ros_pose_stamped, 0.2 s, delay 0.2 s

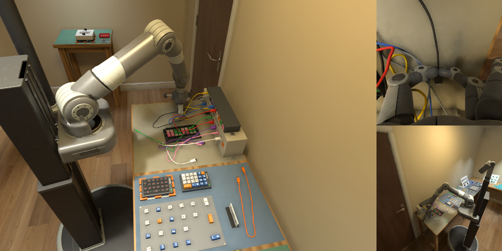R 581 297 806, 1 5 -100, 24 97 5, 0, tips 0 -14 158, 30 121 160, 0 8 160, -30 121 160. Base. Camera 149 -727 1716, 33 66 -68, 92 -39 7
pose: {position: {x: 0.5806, y: 0.2973, z: 0.8058}, orientation: {x: 0.119, y: 0.993, z: 0.027, w: 0.003}}
gripper: {position: 0.0000}
thumb: {thumb_x: 0.0000, thumb_y: -0.0139, thumb_z: 0.1580}
index: {index_x: 0.0303, index_y: 0.1213, index_z: 0.1598}
middle: {middle_x: 0.0000, middle_y: 0.0078, middle_z: 0.1602}
ring: {ring_x: -0.0303, ring_y: 0.1212, ring_z: 0.1602}
base: {forward: 0.0000, left: 0.0000, turn_left: 0.000}

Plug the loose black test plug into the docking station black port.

pose: {position: {x: 0.5566, y: 0.3028, z: 0.8309}, orientation: {x: 0.119, y: 0.993, z: 0.028, w: 0.003}}
thumb: {thumb_x: 0.0000, thumb_y: -0.0110, thumb_z: 0.1568}
index: {index_x: 0.0303, index_y: 0.1178, index_z: 0.1625}
middle: {middle_x: 0.0000, middle_y: 0.0027, middle_z: 0.1576}
ring: {ring_x: -0.0303, ring_y: 0.1186, ring_z: 0.1617}
